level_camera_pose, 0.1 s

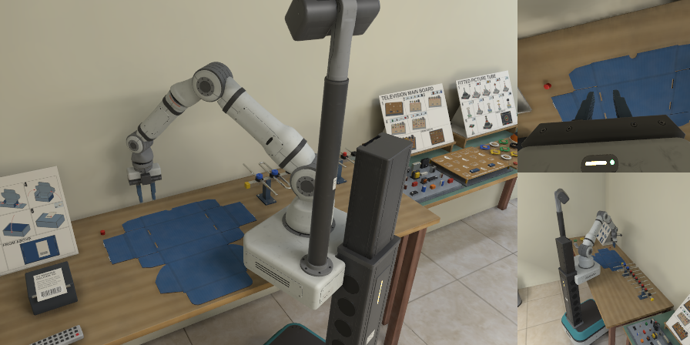R -383 888 1365, 1 100 0, 92 -1 38, 34. Base. Camera 1003, 1 49 87, 100 -2 0
R404722591501600500592499538034 B500500500

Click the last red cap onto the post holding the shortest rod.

R391724585500600500592500540034
